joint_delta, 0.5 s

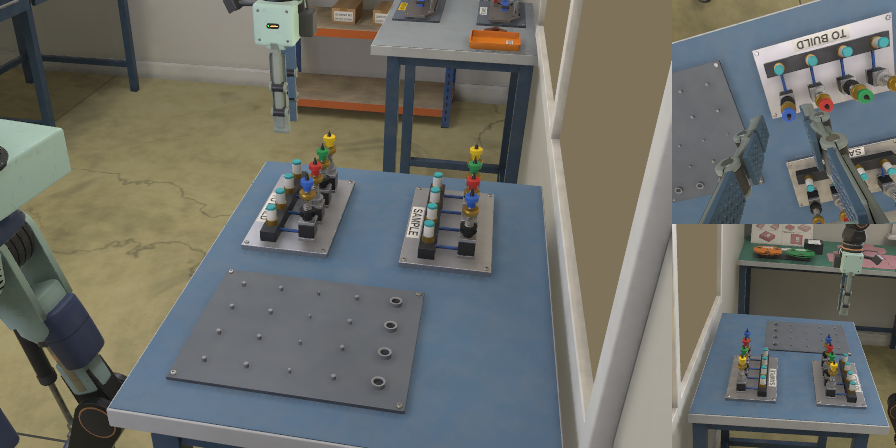R joints -42 24 -11 98 5 58 21, 443 269 224, 1 0 -100, -13 99 0, 37. Torso joints 398. Base. Camera 863 -750 673, -27 82 -51, 95 31 0

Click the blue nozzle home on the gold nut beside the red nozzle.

R489474501522494507514500 B500500500
